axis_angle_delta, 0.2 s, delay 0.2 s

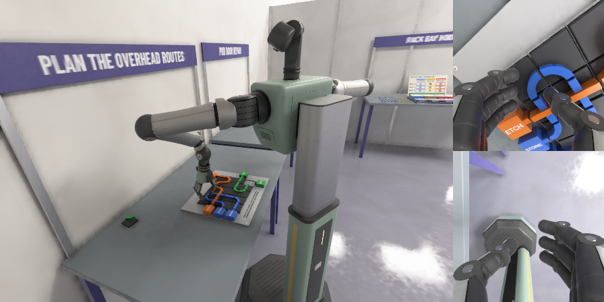R 278 -457 963, -4 -4 -100, -62 -78 5, 26, tips 0 -23 145, 23 21 146, 0 21 146, -23 21 146. L 320 304 876, 1 5 -100, -13 -99 -5, 32, tips 0 29 145, 23 -21 147, 0 -21 147, -23 -21 146. Base. Camera -557 706 1550, 77 -48 -41, -55 -83 -6

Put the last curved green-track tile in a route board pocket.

right position: 0.0 0.0 0.0; gripper: 2.6; thumb: 0.0 0.0 0.0; index: 0.0 0.0 0.0; middle: 0.0 0.0 0.0; ring: 0.0 0.0 0.0
left position: 2.2 7.7 1.3; rotation: 0.00 0.01 1.00 15.8; gripper: 2.6; thumb: 0.0 -0.6 0.0; index: 0.0 0.0 0.0; middle: 0.0 0.0 0.0; ring: 0.0 -0.1 0.0
base: 0.0 0.0 0.0
